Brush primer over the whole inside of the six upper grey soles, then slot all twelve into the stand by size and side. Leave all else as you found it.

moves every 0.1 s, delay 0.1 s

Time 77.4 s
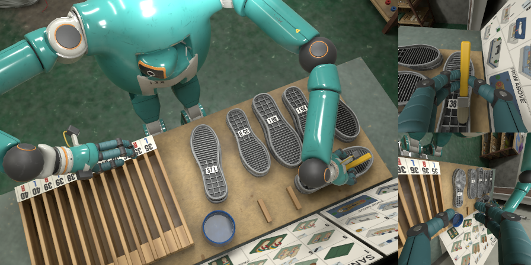C568 R448703317565571527565429527036t500473646i512526647m488526647e348677341 L606750325567570527538499407010t500513645i512486646m488487646e572691383

L537502510
L537501508
L537500508
L536501511
L534501514
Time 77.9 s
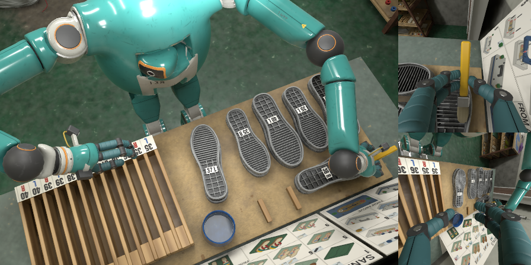C568 R448703317565571527565429527036t500473646i512526647m488526647e348677341 L626750331567570527538499407010t500513645i512486646m488487646e576692387

L528500516
L522500517
L517500517
L514500517
L510500516
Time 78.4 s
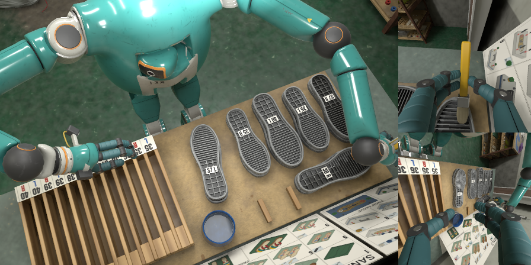C568 R448703317565571527565429527036t500473646i512526647m488526647e348677341 L638751339567570527538499407010t500513645i512486646m488487646e581692393

L504500515
L497500513
L491500511
L486500507
L484499504
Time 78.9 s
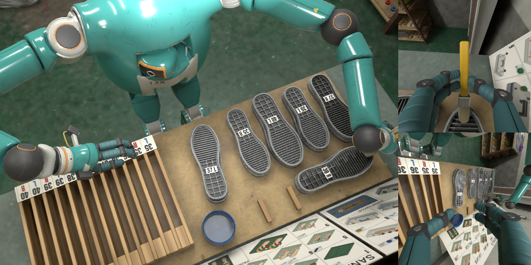C568 R448703317565571527565429527036t500473646i512526647m488526647e348677341 L638750347567569526538499407010t500513645i512486646m488487646e586689402

L487491501
L492483499
L491483495
L484488488
L473487478
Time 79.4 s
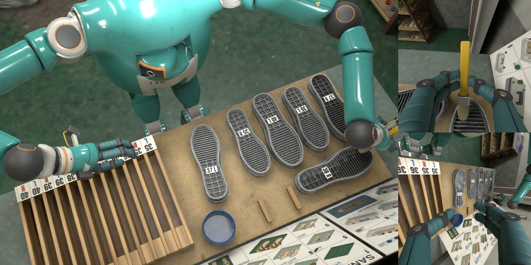C568 R448703317565571527565429527036t500473646i512526647m488526647e348677341 L632745346567569527538499407010t500513645i512486646m488487646e586685401

L465484472
L469485475
L479490484
L490495492
hold
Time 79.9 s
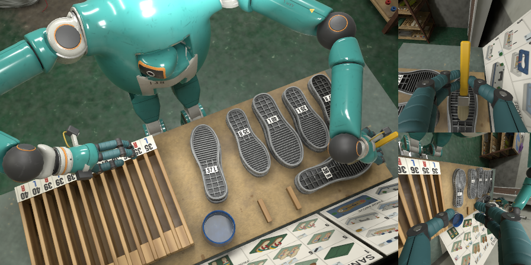C568 R448703317565571527565429527036t500473646i512526647m488526647e348677341 L617738334567569527538499407010t500513645i512486646m488487646e580684392

hold
hold
L488502496501500499500
L473505490502501499500
L457510482502501499500
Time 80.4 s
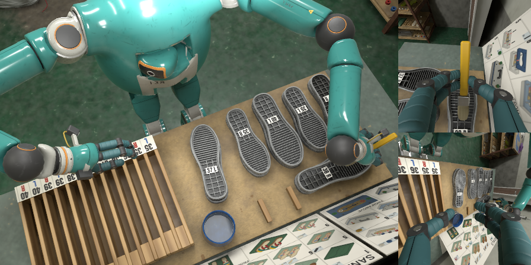C568 R448703317565571527565429527036t500473646i512526647m488526647e348677341 L616738334567569527538499408010t500513645i512486646m488487646e579684391

L448513478
L450515479e472503472
L460516484e474502477
L477517491e484507486
L491518498
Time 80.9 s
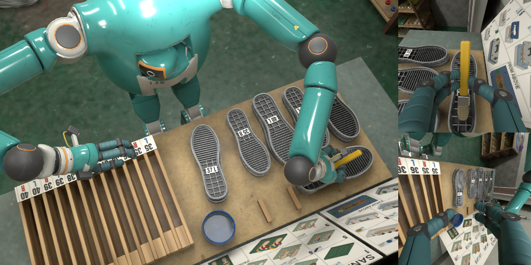C568 R448703317565571527565429527036t500473646i512526647m488526647e348676341 L592745324568568528537500407010t500513645i512486646m488487646e567687378

L498513506
L499503511e508494507
L504501513e508489508
L512500512e509491509
L523500511e513496511
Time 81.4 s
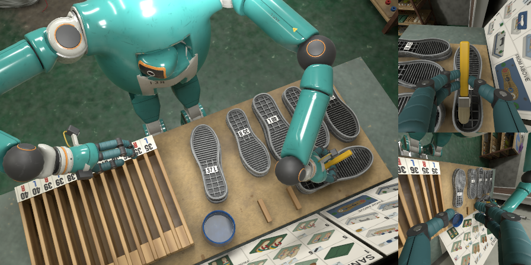C568 R448703317565571527565429527036t500473646i512526647m488526647e348676341 L590750327568568527537500407010t500513645i512486646m488487646e568687379

L532501512
L536500512
L536499512
L534501515
L533502518
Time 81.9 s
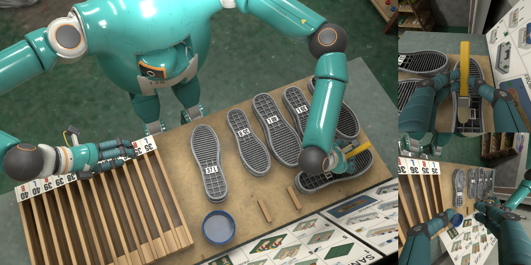C568 R448703317565571527565429527036t500473646i512526647m488526647e348677341 L607750334568568528537501407010t500513645i512486646m488487646e577685388

L532501521
L531501523
L532500521
L533500517
L530500511
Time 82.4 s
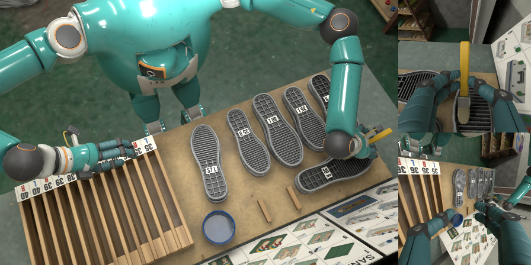C568 R448703317565571527565429527036t500473646i512526647m488526647e348677341 L625750345568568528537501407010t500513645i512486646m488487646e584684399

L526501505
L524500501
L521500499500500499500
L517500495
L513501492
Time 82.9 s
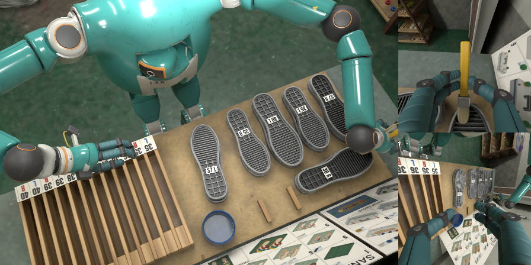C568 R448703317565571527565429527036t500473646i512526647m488526647e348677341 L638750347568568528537501407010t500513645i512486646m488487646e584686399

L507501487
L501500485
L494500484
L491499485
L492491489
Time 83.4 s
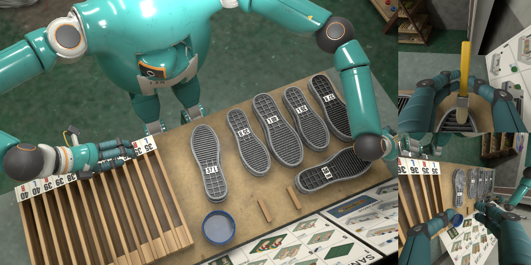C568 R448703317565571527565429527036t500473646i512526647m488526647e348677341 L639750340568568528537501407010t500513645i512486646m488486646e580689392

L495483494
L499483498
L499488499500500500500
L493488497500503501500
L484485493499506502500
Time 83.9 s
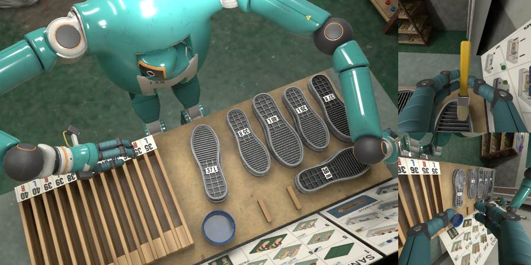C568 R448703317565571527565429527036t500473646i512526647m488526647e348677341 L637743337568568527537501407010t500513645i512486646m488486646e580685392

L469485486499511503500
L456488479499515504500
L447493474499519504500
L443496473499521505500
L440497472498522505500
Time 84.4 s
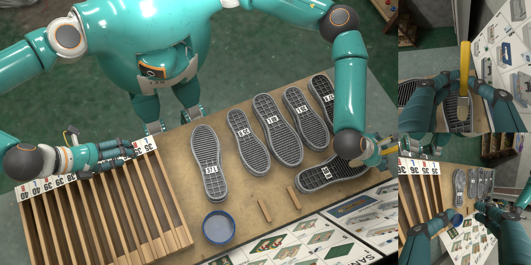C568 R448703317565571527565429527036t500473646i512526647m488526647e348677341 L616738326569572507510500401010t500513645i512486646m488486646e580678394

L440497471498522505500t500477488i500517494m500517493
L440498471499522505500
L441497471499521505500
L441498471498521503500
L443498473497521501500e486496485
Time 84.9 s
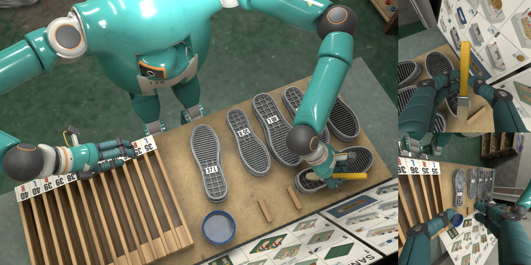C568 R448703317565571527565429527036t500473646i512526647m488526647e348677341 L583736310559578479470497405010t500513645i512486646m488486646e576676389

L453498477497517500500
L466498484498512499500
L482501492499506499500
L495500497499502500500
hold
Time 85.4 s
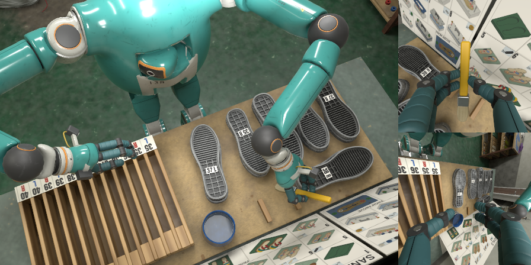C568 R448703317565571527565429527036t500473646i512526647m488526647e348677341 L564735301554576463449494414010t500513645i512486646m488486646e571675384

Li500518492
hold
L500500500
L495500497500502500500
L485499493499505498500
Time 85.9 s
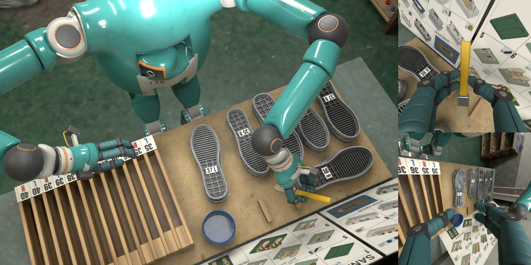C568 R448703317565571527565429527036t500473646i512526647m488526647e348677341 L564735301553576463449494414010t500513645i512486646m488486646e571675384

L470499486497510496500
L454499478495516494500
L444498473494519493500
L441498471494520492500
L441498471494520492500
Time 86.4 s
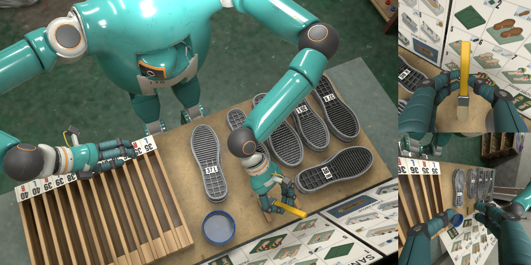C568 R448703317565571527565429527036t500473646i512526647m488526647e348676341 L542734290548568444428494431010t500513645i512486646m488486646e560677375

L442499472494520492500e469502480
L447498475494518493500e471501484
L456498479495516494500
L468498484497512496500
L481501490498507498500
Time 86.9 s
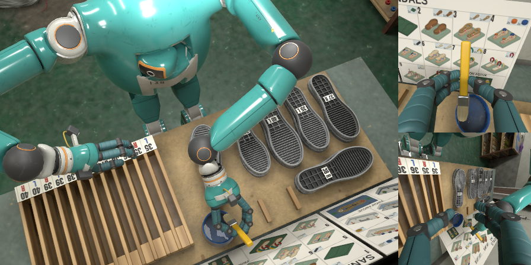C568 R448703317565571527565429527036t500473646i512526647m488526647e348676341 L514733276535556424409500458010t500513645i512486646m488486646e546678367

L490500495499503499500
hold
L499500500500501500500
hold
hold
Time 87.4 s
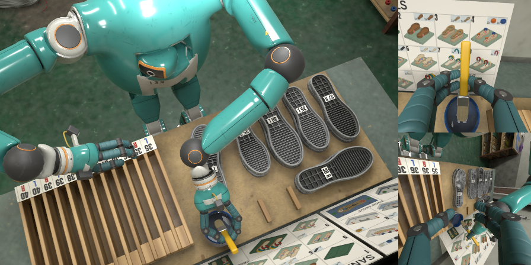C568 R448703317565571527565429527036t500473646i512526647m488526647e348677341 L510733274532554422407501463010t500513645i512486646m488486646e545679366

B496498500
B486493499
B473486499
B460480499
B453477498
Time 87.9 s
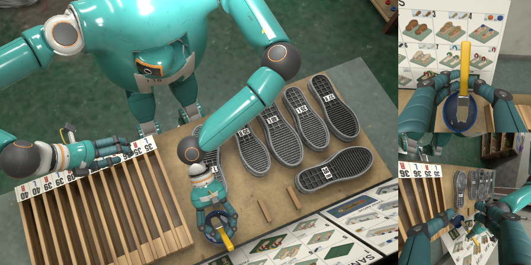C568 R444704320565571527566430527036t500473646i512526647m488526647e343677345 L506734277531555422407501463010t500513645i512486646m488486646e540679370

B451476498
B456478498
L502501499 B466483499
B481490499
hold
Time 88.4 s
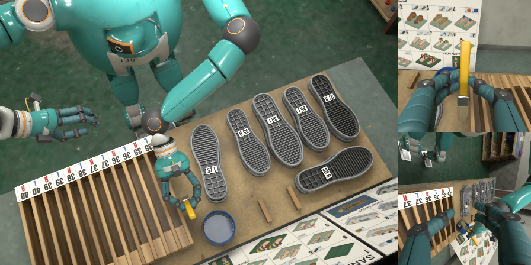C568 R420703340566571526565429527036t500473646i512526647m488526647e321676364 L482733296531554422407501463010t500513645i512486646m488486646e518679388

hold
hold
hold
hold
hold
